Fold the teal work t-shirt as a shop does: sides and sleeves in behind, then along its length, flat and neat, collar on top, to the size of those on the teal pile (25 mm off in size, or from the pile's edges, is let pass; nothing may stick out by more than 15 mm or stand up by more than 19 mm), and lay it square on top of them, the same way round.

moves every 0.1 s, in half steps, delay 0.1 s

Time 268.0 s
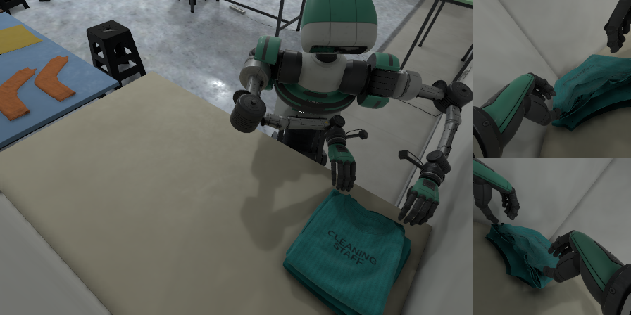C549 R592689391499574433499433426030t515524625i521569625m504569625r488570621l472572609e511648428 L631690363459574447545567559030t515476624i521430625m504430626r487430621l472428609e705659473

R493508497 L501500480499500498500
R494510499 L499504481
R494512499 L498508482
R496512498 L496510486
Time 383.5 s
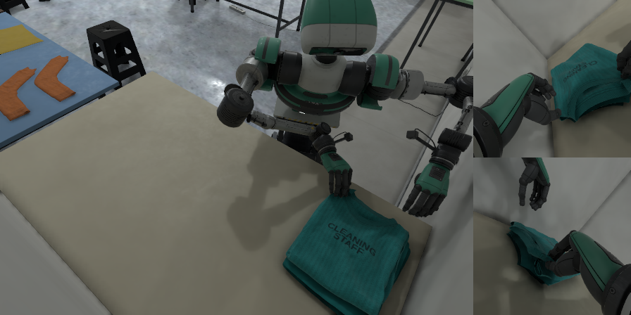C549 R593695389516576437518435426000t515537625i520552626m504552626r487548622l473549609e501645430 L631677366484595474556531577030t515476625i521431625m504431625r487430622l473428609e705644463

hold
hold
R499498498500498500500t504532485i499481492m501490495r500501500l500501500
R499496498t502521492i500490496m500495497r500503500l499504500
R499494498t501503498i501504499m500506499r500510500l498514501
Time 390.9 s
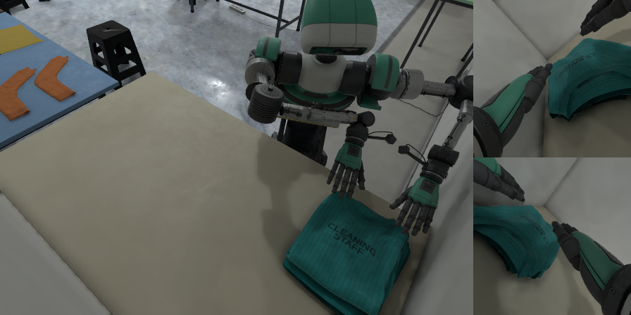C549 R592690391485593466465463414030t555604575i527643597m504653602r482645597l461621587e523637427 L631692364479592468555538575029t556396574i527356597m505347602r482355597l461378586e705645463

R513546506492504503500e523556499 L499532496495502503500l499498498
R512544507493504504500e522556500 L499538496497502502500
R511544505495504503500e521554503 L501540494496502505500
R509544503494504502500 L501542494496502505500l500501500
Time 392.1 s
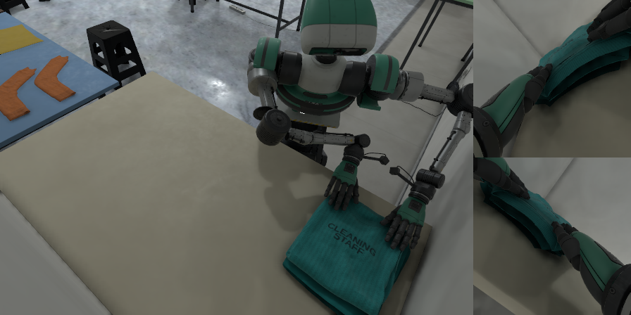C549 R596713392480589460461455420030t555604575i527643597m504653602r482645597l461622587e533662428 L631713361473589464554545571029t556396574i527356597m505347602r482355597l460377585e704649457

R498516501e497522507 L502514499
R500514500e499520506 L502512499
R501514502e498520504 L500514500
R498512501e496518505 L500512500
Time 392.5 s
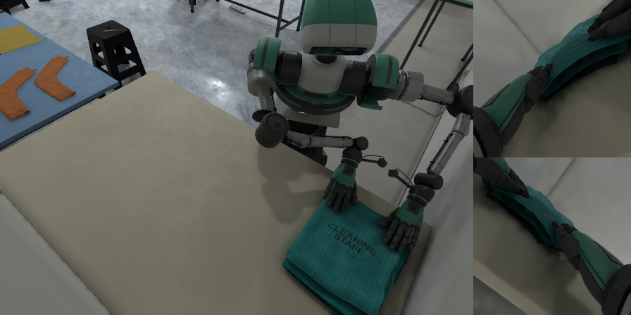C549 R596716392480589460462455420030t555604574i527644597m504653602r482645597l461622587e532667429 L631716361472589464554545571029t556396574i527356597m505347602r482355597l460377585e704650456

R498512501e496518505 L500510500
R500510500e497516507 L502510499m499500500
R498510501m500500501e498514504 L502512499
Rr501499501e497508502 Li500501501r500501501
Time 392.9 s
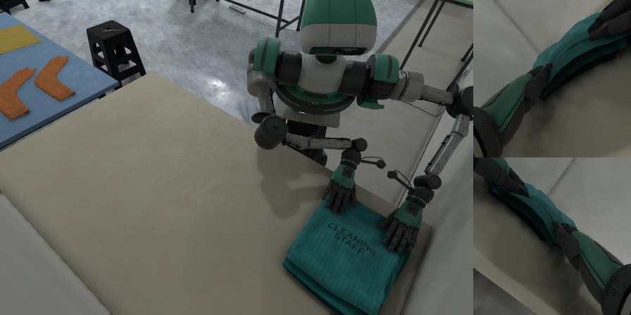C549 R596718393480589459462454420030t555604574i527644596m504654601r482646597l461622587e532671430 L631718361472589464554546570030t556396574i527356596m505346601r482355597l460377585e704650455

Ri500499502 Lm500501501
R499502498i500498502r501498502 Li500502501
Rt500500501i500498503m500498502l499502498
Ri500498502l499501499 Li500502501m499501501
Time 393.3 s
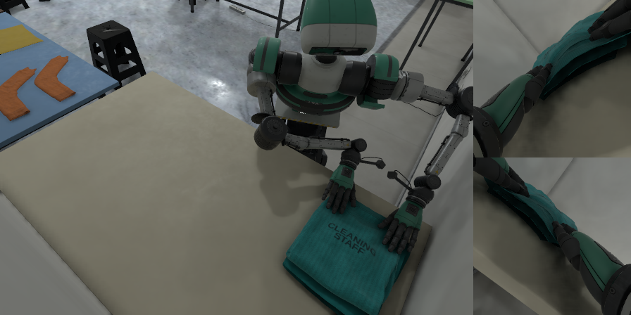C549 R596719393480589459462454420030t555604574i527644596m505654601r483645597l461622587e532671430 L631718361472589464554546570029t556396574i527356596m505346601r482355597l460377585e704651455

Ri499498502r500499501l499501498 Lt500501501i500501502
Rm499499501l500501498 Li500502502r501500501
Rt501499500i499498502 L500504500i500501502m499501501
Ri499498501l500501498
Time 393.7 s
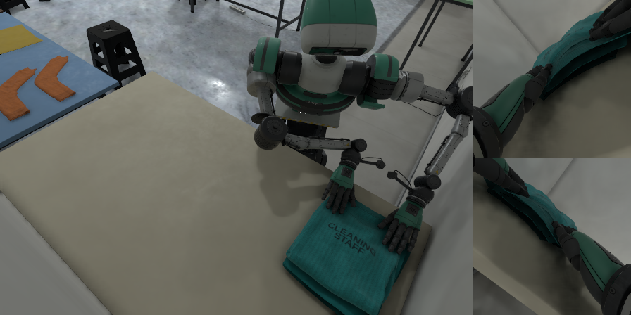C549 R596719393480589459462454420029t556604574i527642599m504653602r483645597l460622586e532671430 L631718361472589464554546570030t556396574i527357597m504346602r482355597l460377585e704651455

R500504500t500500501i499498500
Rr499499501 Li499502502r500501501
Ri500500497
Ri500501497l500502498 Lm500501502
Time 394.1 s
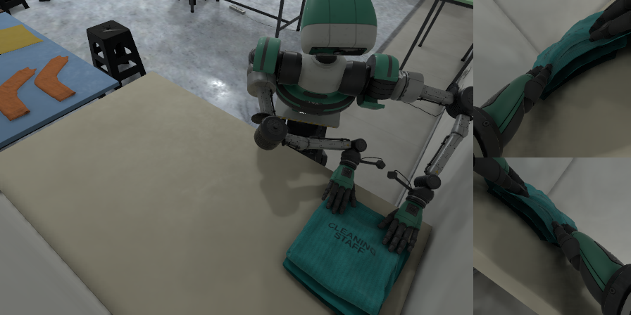C549 R596719393479589459462454420029t556604575i526642598m504653602r482645598l461621588e532671430 L631718361472589464554546570030t556396574i527357597m504347602r483355598l460377585e704651455

R500502500i500500499
R500496500i500498501l499502497e501488497 L500498500
R501488502i500499502r500500501e503478493 L498492501i500501502
R503482501t499500500e503472491 L499486503t499500500m500501500r499501501
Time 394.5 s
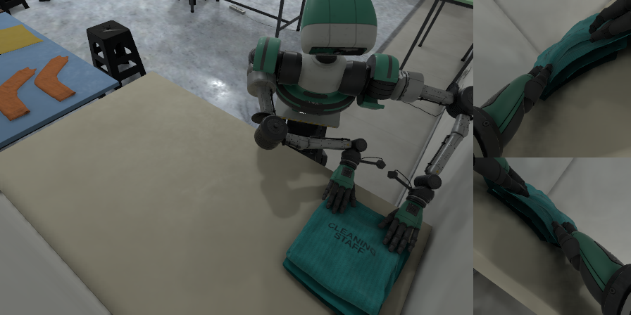C549 R596718393480589459462454420029t556604575i526642595m504653602r482645598l460622586e532671430 L631717361472589464554546570029t556397575i526357597m504347603r483355598l460377585e704650455

R503482501502500499500i501500502e502472492 L499482503m500500499r499500500
R503476501i500499503m500500499r500501499l500502498e502470492 L499476503502500499500t500499500i500500499
R501474502502500499500t501500500i500500501r500502497e500468493 L500472500i500499499
R501472502503500498500i500501500l500502497e500470493 L499474503502500499500i500499498
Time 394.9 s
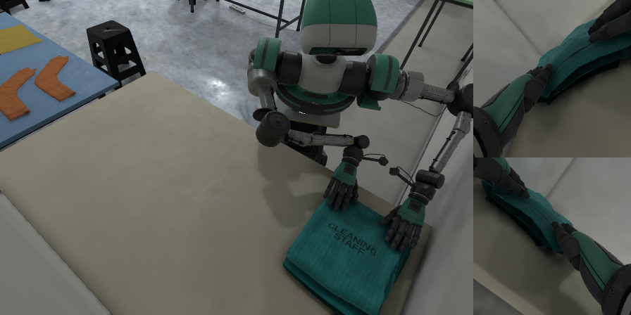C549 R597714393480589460461455419029t555604575i527642598m504652602r482645598l460622587e533664428 L631713361473589464554545571029t555396575i526358598m504347602r482355598l460377585e704649457

R501470502i500501499e498472494 L498472501502500499500
R499470498503500498500r500501498l500501498e495476496 L498472497503500498500
R494468492503500498500m500500501r500501498l500502498 L496470491503500498500
R486468486505502497500r500501498 L489470483505502497500
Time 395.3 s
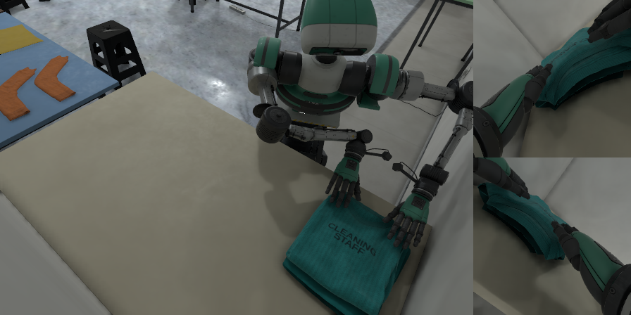C549 R597707393482591462461458418030t556604575i527643597m504653601r482644599l461622587e532659427 L631707361474590466555543572029t555396575i527357597m504347602r482355598l460377585e704647458

R478470478505504497500e472504497 L483472475505500497500
R473474470506502498500l499501498e467514501 L478474467505500497500
R468480463506502498500e465516502 L474480462
R462482453503504498500 L468482456502500496500
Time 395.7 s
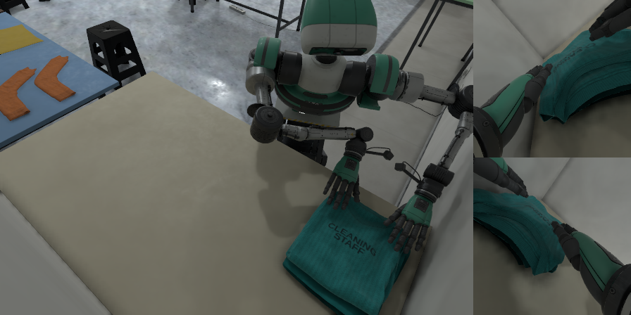C549 R592701387483592466459462417030t556604575i527643597m504653602r482642601l460623585e527658427 L627702355476592470556539573029t555396575i527357597m504347602r482355598l460377585e703648453

R454488446502504499500l500501499 L464488450e476528446
R449488438502504499500e460476501 L459488446502500499500
R447490435l500502498e461476502 L458492444503500498500
R449490438502502499500l500502498e463482503 L458488444
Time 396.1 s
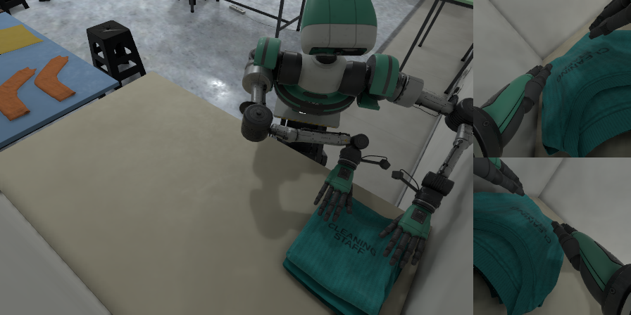C549 R582699375483593468456464418030t556604575i527643597m504653602r482642601l460623585e519657427 L619699344477593472557536574029t555396575i527357597m504347602r482355598l460377585e698653442

R449496442e468492502 L458496449
R456498448e473494503 L463498452
R460500455 L468500456
R464502461l500499500 L472502461
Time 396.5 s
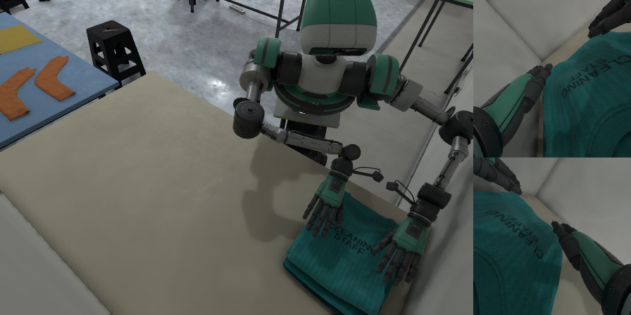C549 R572698363483594470455465418030t556604575i527643597m504653602r483642601l460624584e512654427 L611699333478594473557535574029t555396575i527357597m504347602r482355598l460377585e690658430

R468504463l500499501 L472504466
R472506466l500499501 L473506467
R473508470 L477508470498498501500
R476508475497500499500 L481508475
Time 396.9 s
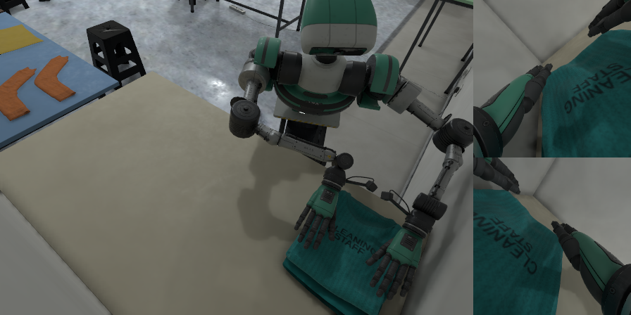C549 R566699355483594469455465418030t556604575i527643597m504653602r483642601l460623585e509655428 L605700325478594472557535574029t555396575i527357597m504347602r482355598l460377585e682660423

R481508479 L484506480498500501500
R486506483498500501500 L485506481
R487504484 L489506483498500501500
R492504491498500501500 L494504492
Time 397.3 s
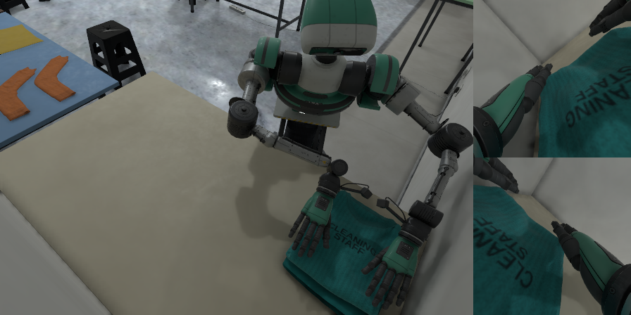C549 R562701350483593468455464418030t556604575i527643597m504653602r483642601l460623585e507656429 L601701320477593472557536574029t555396575i527357597m504347602r482355598l460377585e677662419

hold
hold
hold
R500504500 L500504500
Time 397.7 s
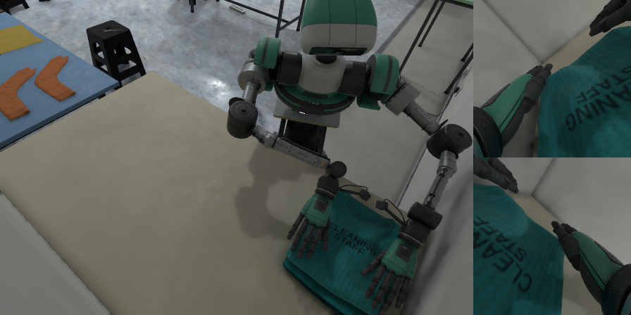C549 R561702349482593468456463418030t556604575i527643597m504653602r483642601l460623585e507656429 L601702319477593471557537574029t555396575i527357597m504347602r482355598l460377585e676662418

R499508498 L499508498498500501500
R499512498 L497510499
R497514499 L499510498
R496514498498500501500 L498512497
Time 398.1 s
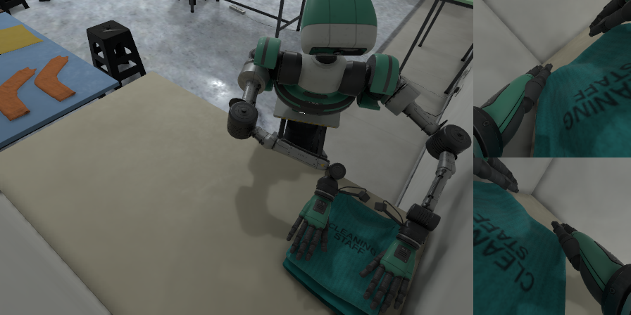C549 R561704349482593468455463418030t556604575i527643597m504653602r483642601l460623585e507657429 L601704319477593471557537574029t555396575i527357597m504347602r482355598l460377585e676663418

R496514498 L498514497499500498500
R498516497 L496516498
R498518497 L496516498
R499518498 L498516497
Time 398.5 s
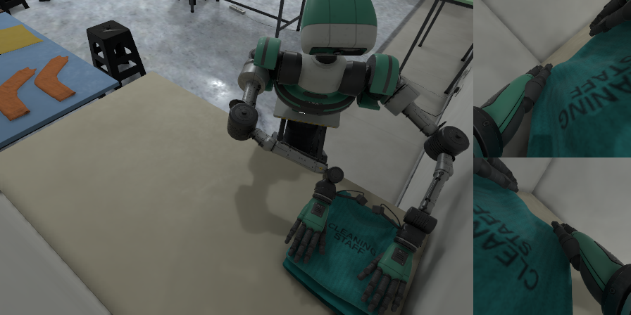C549 R560707348482593467456463419030t556604575i527643597m504653602r483642601l460623585e507658429 L600707318478593470557537573029t555396575i527357597m504347602r482355598l460377585e675664418

R499516498 L498518497
R498516497 L498518497
R496516498 L498516497
R496516498 L498516494
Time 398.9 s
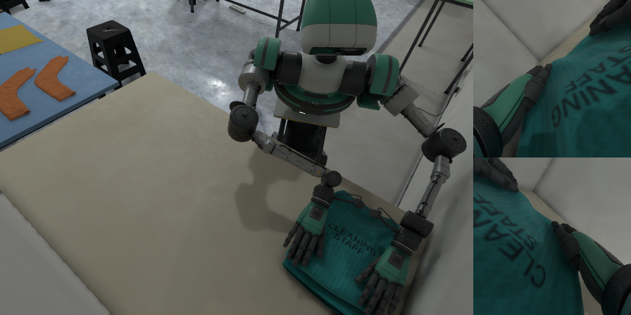C549 R560711347482593467456462419030t556604575i527643597m504653602r483642601l460623585e508660429 L600710318478593470557537573029t555396575i527357597m504347602r482355598l460377585e674666417

R495514496 L497514495
R497514495 L497514495
R497512495 L498512494
R497510495 L497510495
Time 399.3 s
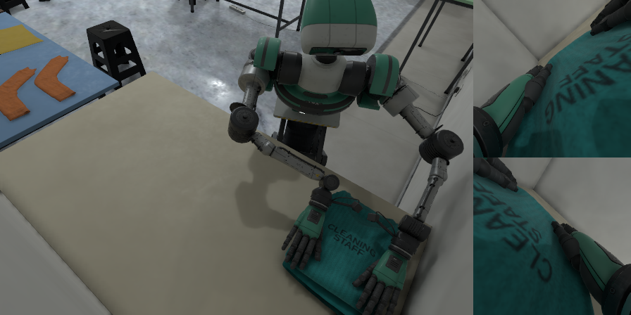C549 R559714346482593467455463419030t556604575i527643597m504653602r483642601l460623585e508662430 L599714316478593470557537573029t555396575i527357597m504347602r482355598l460377585e672667416

R495510496 L495508496
R496510498 L497508495
R496508498 L497508495
R498506497r500504495 L498508497
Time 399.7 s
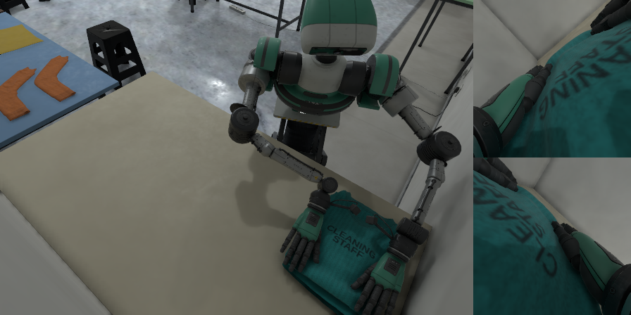C549 R558716345482593467456462419030t556604575i527644597m504653602r483642601l460623585e508663430 L598716315477593470557537573029t555396574i527357596m504347602r482355598l460377585e670668416

R498506497 L498506497i500500501
R498506497t499500499r500504494 L498506497500500500500
Rr499504494
R499504498r499503494 L499504498
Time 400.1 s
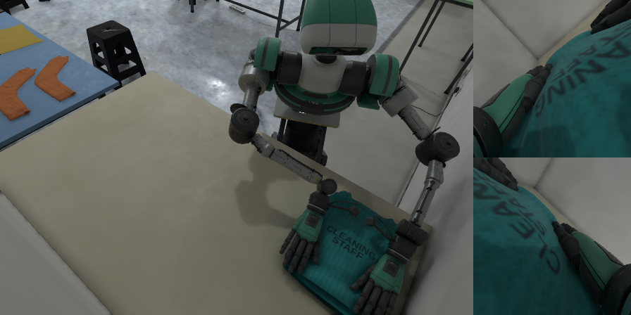C549 R558717345482593467456462419029t555604574i527644596m504653602r483644599l460623585e509664430 L598717315477592470557538573030t555396574i527356596m504347602r482355598l460377585e669669415

Ri500499501r499503494 Lt501500500
Rt500500501r500503493 Li500501502
Rt499501501r500504492
Rt499500501r500501497 Lt502501500i500502502
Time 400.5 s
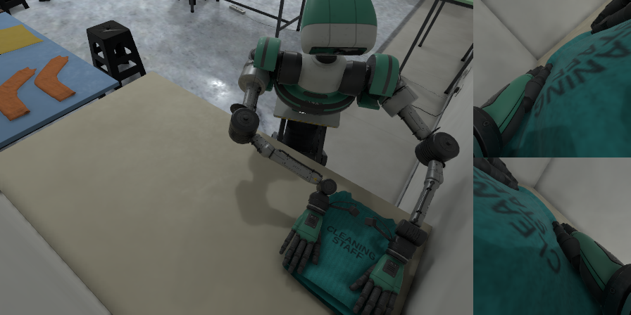C549 R558717345482593467456462419029t555604574i527644596m504653602r482647594l460623585e509664430 L598717315477592470557538573030t556396574i527355596m504347602r482355598l460377585e669669415

Rt500500501r500498503 Lt501501500
Rr500497506 Lt500500501
Rt501500500r500498504 Li500501500
Rr500498503 Lt499500501i500501500
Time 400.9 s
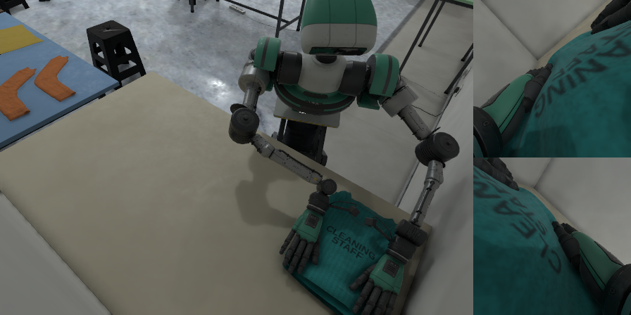C549 R558718345482593467456462419029t555604574i527644596m504653602r482647595l460623585e509664430 L598717315477592470557538573029t557397574i527359600m504347602r482355598l460377585e669669415

Rt501499500 Li500500499
Rt500500501i500499502 Lt499499500i500496494
R499498498t501499501 L500500500i500496492
R499490498i500498502m500500499 L500494500i500496492
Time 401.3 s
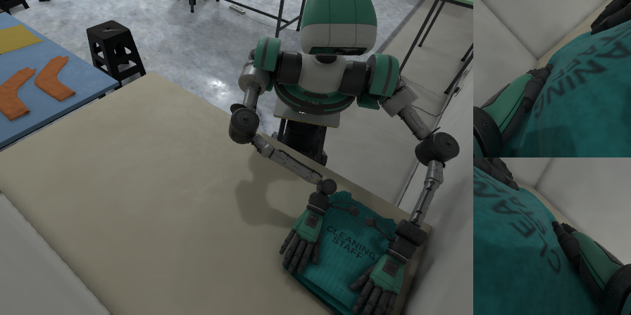C549 R558718345482593467456462419030t555604574i527644596m504653602r482645598l460623585e509664430 L598717315477592470557538573029t556396575i527358599m504347602r482355598l460377585e669669415

R498482497502500499500i500499500 L499486498502500499500t498500500i500498494
R499478498 L499478498503500498500t499500500i500499499
R500474500503502498500t499500500i500500499e498482497 L498472501i500501503
R501468502t499501499i500501500e498478497 L499470503502500499500t501500500i500502504
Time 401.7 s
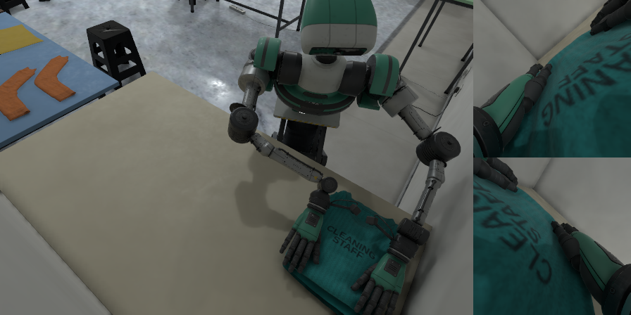C549 R557714344483593468455463418030t557603575i527643597m504653602r482645598l460623585e508663430 L598714314478593471557536574030t554396574i527355593m504347602r482355598l460377585e669668415

R504464502503500501500m500500501 L501468504502500499500i500502504
R506464506503498501500 L500464507503500498500i500500501
R509464511503498498500i500500499 L502466513
R510468515502498499500i500499500 L505468518e519480507
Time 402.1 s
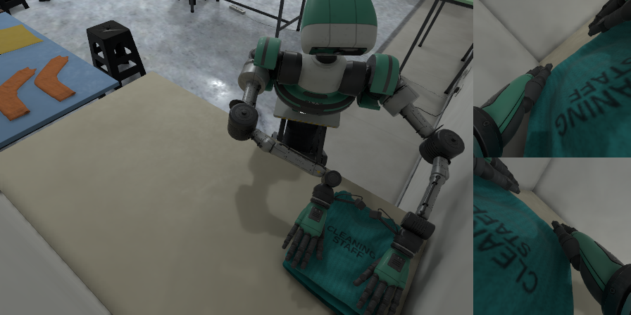C549 R558707345483594470455465418029t556604574i527644597m504653602r482645598l460623585e507659429 L598707316479594473557534574029t556396574i527356597m504347602r482355598l460377585e670665415

R512472518500498500500 L506470520
R515474519500496500500i500499500m500500499 L507476522
R515480519i500499500 L507480524502500499500
R518482519500498500500i500503496 L509482525
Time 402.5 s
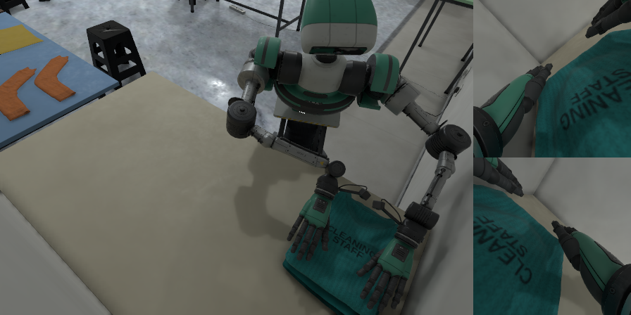C549 R561701349484594470457466416027t556604574i526640602m504653602r482645598l460623585e506656429 L599701320479594473557534574029t556396574i527356597m504347602r482355598l460377585e674662417

R519486521500498500500 L511484524
R518488519 L511488524
R515492519500498500500m500500501 L510490522
R513494516e499492498 L508494519
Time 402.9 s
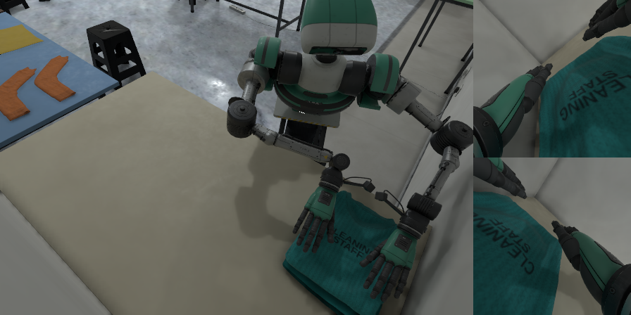C549 R565698353485594469458466416028t556604574i526640601m504653602r482645598l460623585e506655429 L601698325480594473557534575029t556396574i527356597m504347602r482355598l460377585e679660420

R508498512502498499500 L507496514
R504498507
R501498502500500500500
Rm500500499
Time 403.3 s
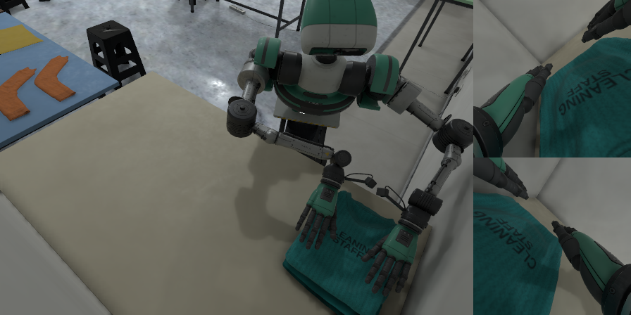C549 R566697356485594470459466415028t556604574i526640601m504653602r482645598l460623585e506654429 L603697328480594473557534575029t556396574i527356597m504347602r482355598l460377585e682660422

R500500500
R501496502 L501498502
R502490506 L503492508
R503484512502498499500 L505486511
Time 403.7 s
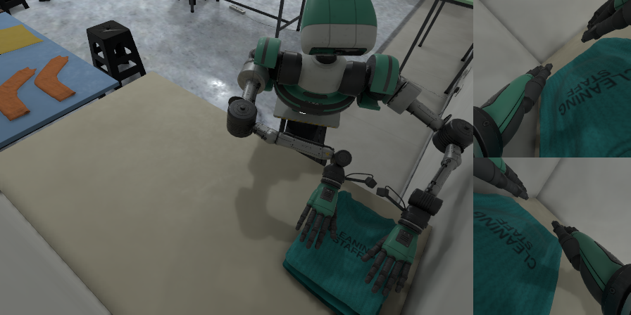C549 R567697356485594469459466415028t556604574i526640601m504653602r482645598l460623585e506654429 L603697328480594473558533575029t556396574i527356597m504347602r482355598l460377585e682660422

R504480517m500500501 L507482514502500499500
R504476517503498501500 L508482516
R505474518504498499500 L508480516502500499500
R504472521503498498500 L509478518502500499500
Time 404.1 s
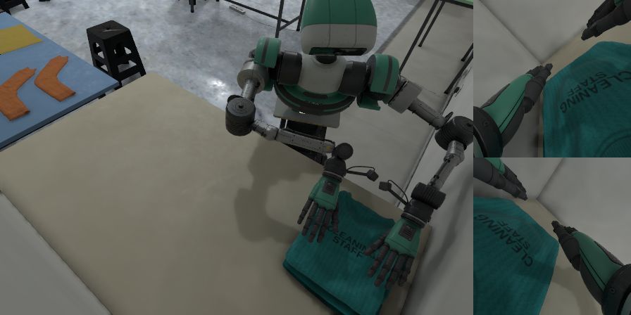C549 R567692359486595471460468414028t556604574i526640601m504653602r482645598l460623585e505653429 L604694331480595474558533575029t556396574i527356597m504347602r482355598l460377585e684658424

R507470524503498498500 L512476521503500498500
R505468526503498498500m500500499 L511474524
R506468527504498499500e494480502 L512472525503500498500
R507466529504498499500 L512472525503500498500
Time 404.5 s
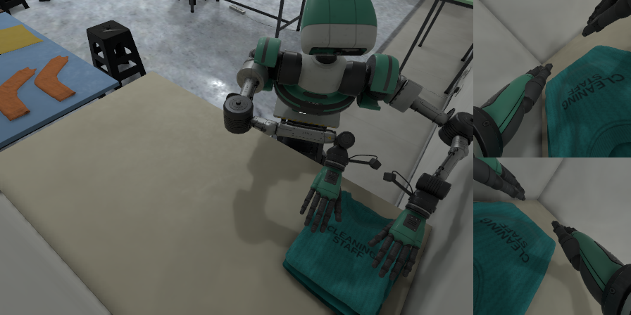C549 R568686364488595473461470413027t556604574i526640601m504653602r482645598l460623585e504651429 L607689336481595476558531575029t556396574i527356597m504347602r482355598l460377585e687656426

R507462532503498498500 L515470526503500498500
R506464534505496497500 L515470526503500498500
R506462534e494478502 L516468528503500498500
R506462534504498499500e492464503 L514468529505502497500
